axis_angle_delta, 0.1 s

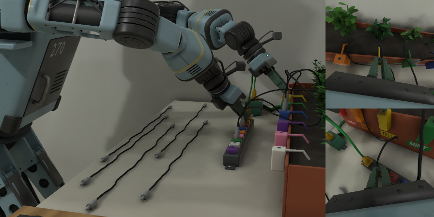R 636 58 62, 55 42 -72, 60 -80 -2, 11. L 755 102 140, 67 -18 -72, -27 -96 0, 11. Base. Camera 605 -1312 386, -15 96 -22, 99 15 0

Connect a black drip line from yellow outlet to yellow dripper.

right position: 0.0 0.1 -0.8; rotation: -0.04 0.26 -0.96 5.7; gripper: 0.0
left position: 0.1 0.0 -2.1; rotation: 0.25 0.79 -0.56 2.7; gripper: 0.0
base: 0.0 0.0 0.0
